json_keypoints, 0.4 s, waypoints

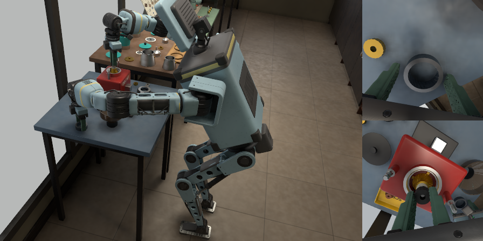R 567 0 1028, 0 1 -100, -67 74 0, 22. L 645 240 784, 0 1 -100, -70 72 0, 72. Base. Camera -56 1448 1837, 13 -79 -59, -97 -23 9
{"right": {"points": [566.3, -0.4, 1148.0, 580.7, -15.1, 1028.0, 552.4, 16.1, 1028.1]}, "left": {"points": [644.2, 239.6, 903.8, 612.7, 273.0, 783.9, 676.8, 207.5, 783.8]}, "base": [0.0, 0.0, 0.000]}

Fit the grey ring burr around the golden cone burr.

{"right": {"points": [566.3, -0.4, 1142.0, 573.8, -6.7, 1022.0, 559.2, 7.7, 1022.1]}, "left": {"points": [644.5, 239.6, 902.9, 621.0, 264.5, 783.0, 668.3, 215.9, 782.7]}, "base": [0.4, 0.6, 0.000]}
